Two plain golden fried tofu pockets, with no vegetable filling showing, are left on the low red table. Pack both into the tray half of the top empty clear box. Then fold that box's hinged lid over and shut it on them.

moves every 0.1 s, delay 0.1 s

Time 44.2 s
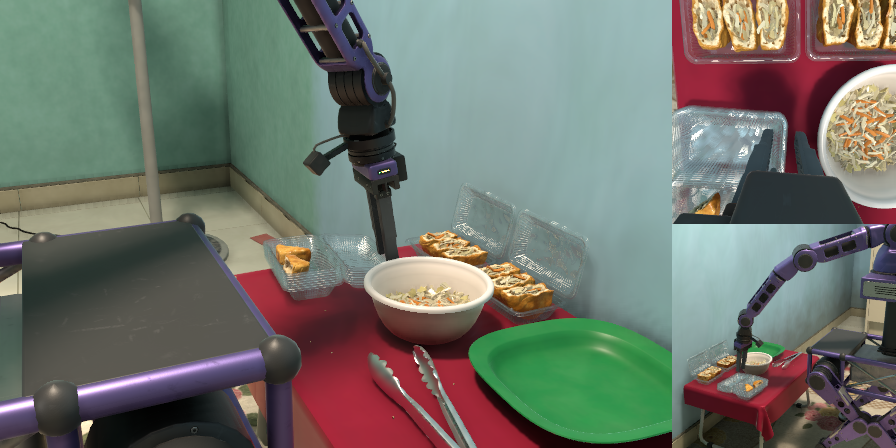C521 R518598476517598503529498404024e466470432

hold
hold
R499504500500500500495
R497508500
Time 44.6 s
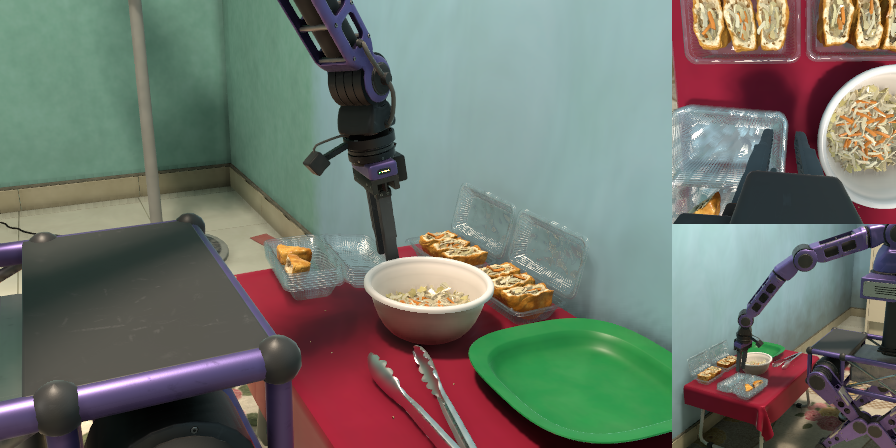C521 R518598476517598503529498404024e466470432

R498511500500499500500
R499511500
R500509500
R500506500
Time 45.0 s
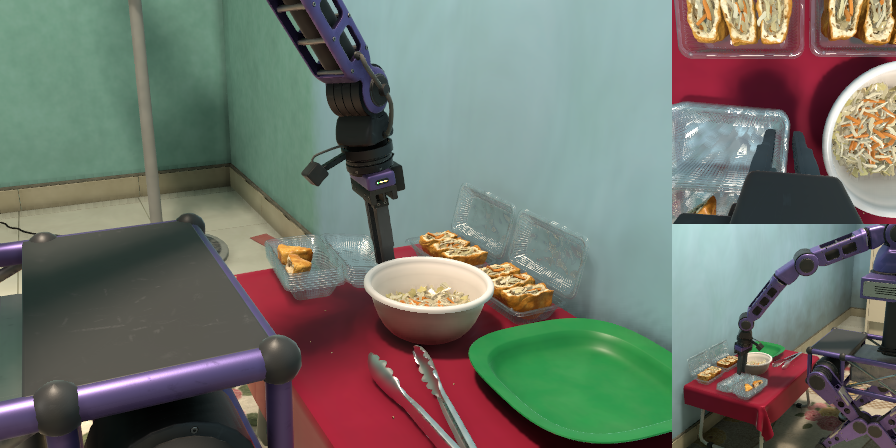C521 R518603476517598503530498405019e465477430

hold
R500501500
hold
hold
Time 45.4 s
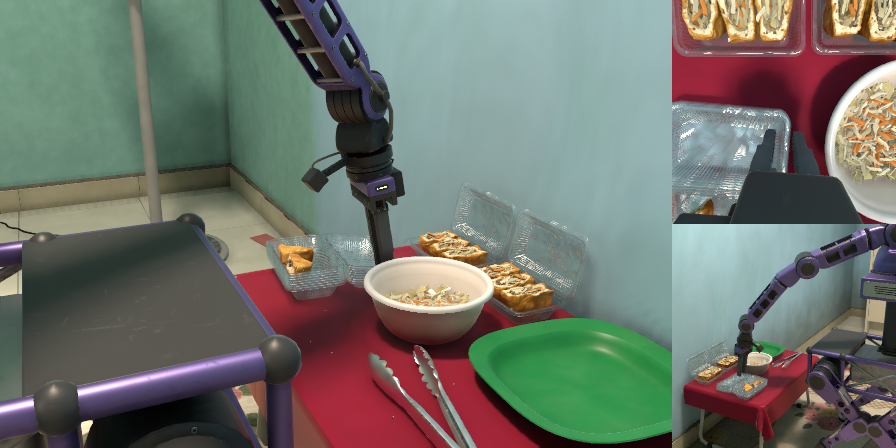C521 R518604476517598503530498405019e464478430

hold
hold
R500500500500500500488
hold
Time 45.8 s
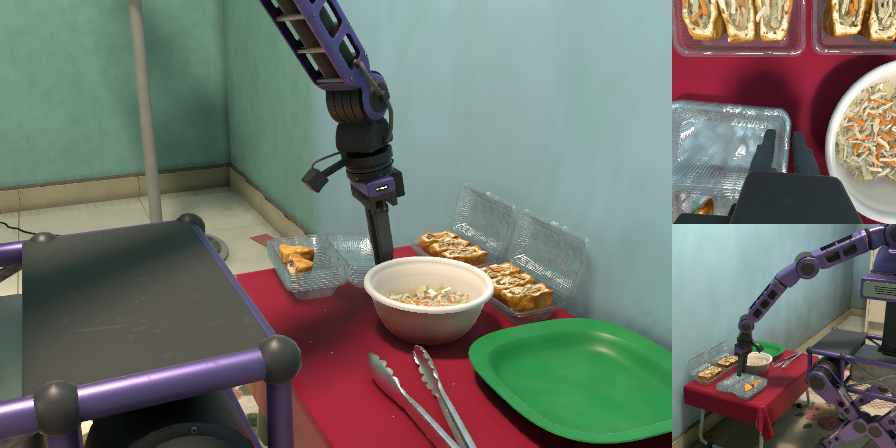C521 R518604476517598503530498405019e464478430

hold
hold
R499501499500500499500
R499500498501500497500
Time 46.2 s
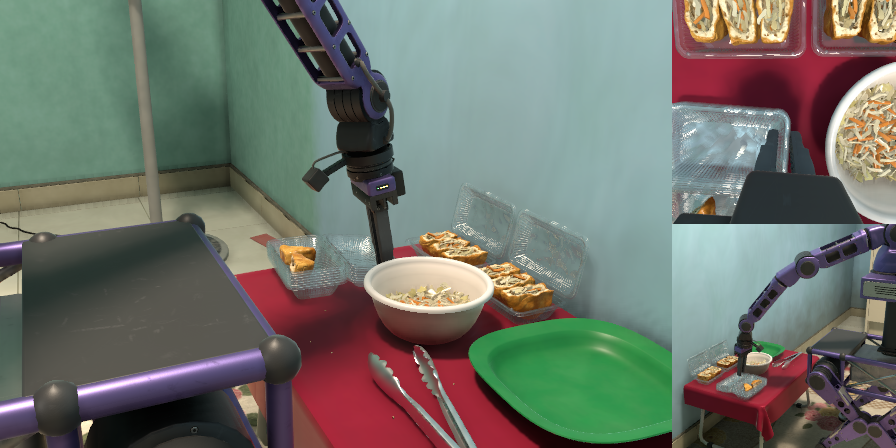C521 R518604476517598505530499405012e465477430

R500498498504500494500
R501495499510501493500
R501494499516501493500
R500493500519500493500
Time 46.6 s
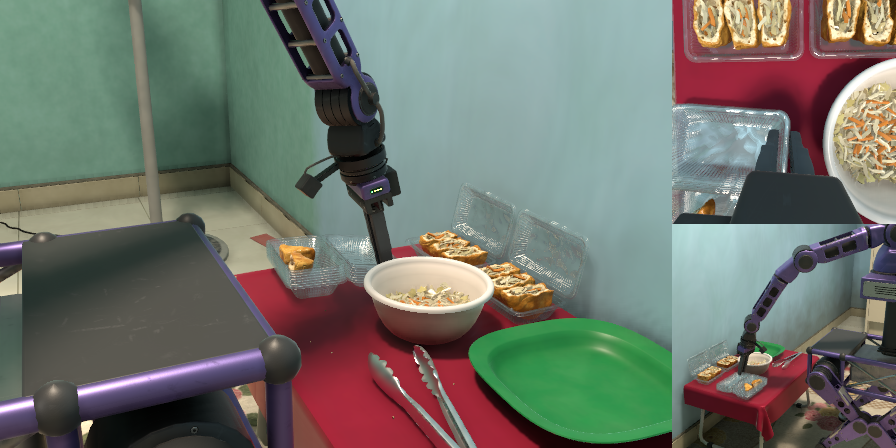C521 R518603476524596513529506405011e465469432

R498493501520499492500
R497492502521499491500e523495479
R497491502522498490496e521504477
R497490502522497489500e516510478
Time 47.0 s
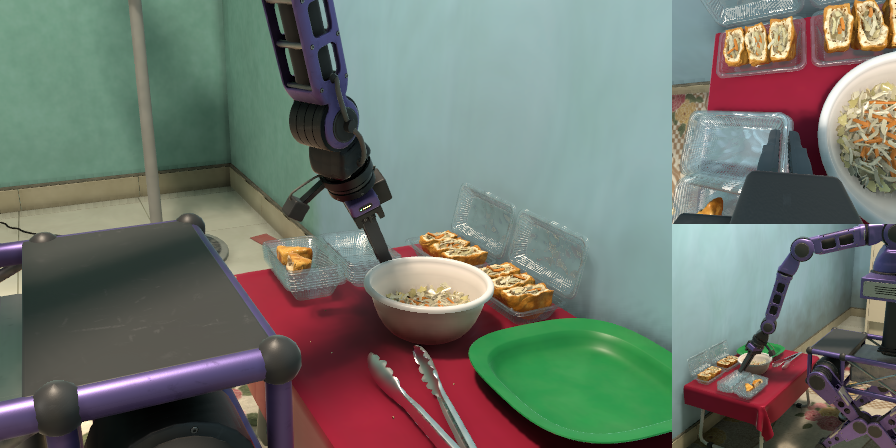C521 R517599476536582544533533412009e477464423

R495490502521496488504
R494490501518496487500
R494490501516496487500
R494491501515495486500
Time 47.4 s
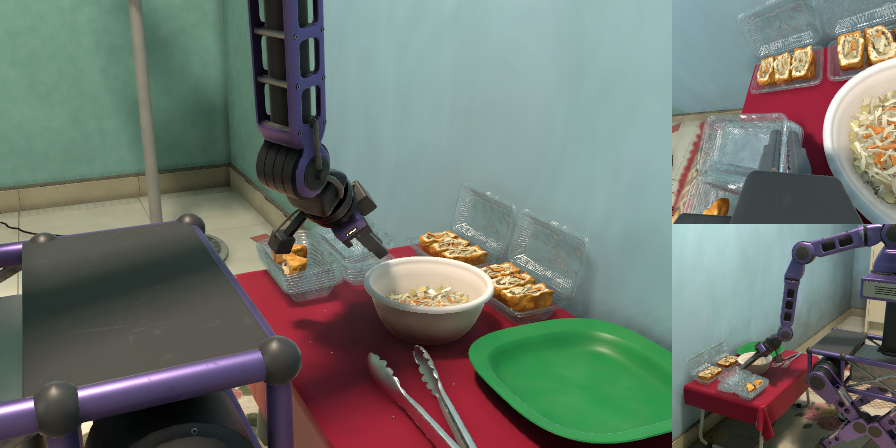C521 R515595477544562565543549424008e480469418

R494491500515494485500
R493491500514494485500
R492492500512495485500
R492493499509497484500
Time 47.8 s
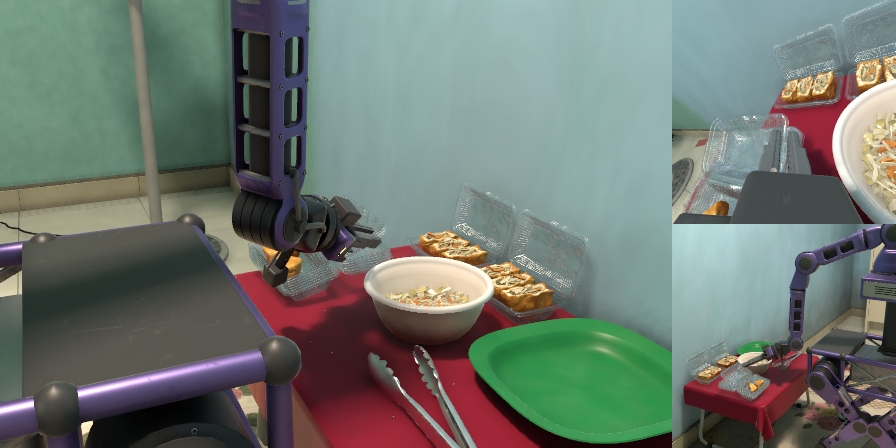C521 R511590477549533581561553442008e477483414

R493494498506499485510
R496496499503500491503
R499502503499499500511
R499515512492495516500
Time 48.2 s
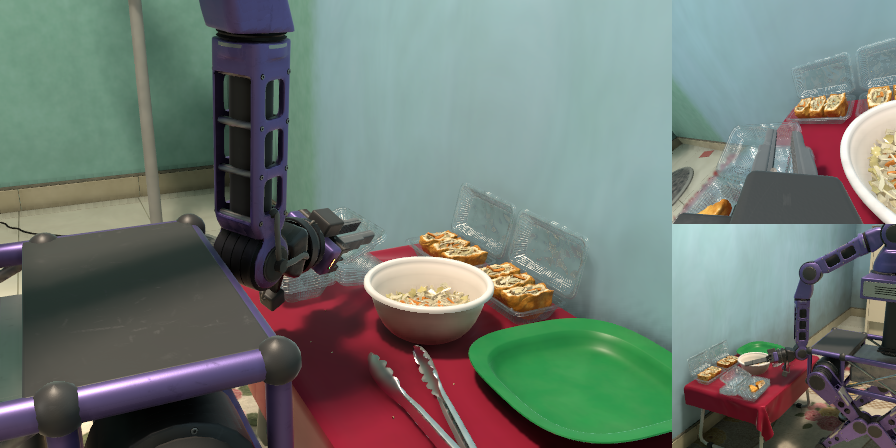C521 R509588476551519584570547446011e474488413

R499525519485490529519
R504521518480485525500
R509514515479480517500
R512506512480476511504e498488510
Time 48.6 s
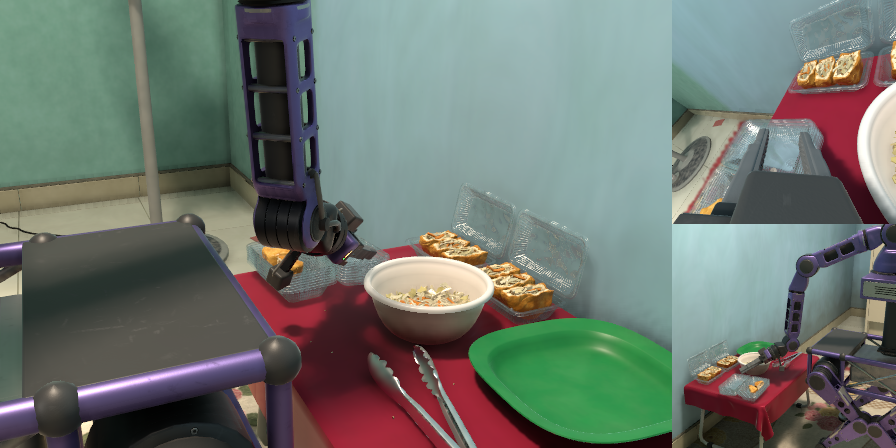C521 R509597484525551582563556446034e478478417

R511499507484471505500e493501508
R506494504487467500504
R497489499488465494500
R490484496490464488505
